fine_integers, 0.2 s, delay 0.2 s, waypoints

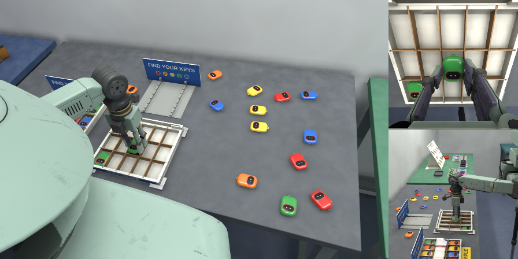R 576 204 43, 0 0 -100, -2 -100 0, 39. Base. Camera 117 -201 736, 60 26 -75, 30 -95 -9
57599,20417,4334,31378,-249,4,3904,0,0,0

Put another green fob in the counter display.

57598,20416,3834,31392,-273,35,3420,-23,43,3
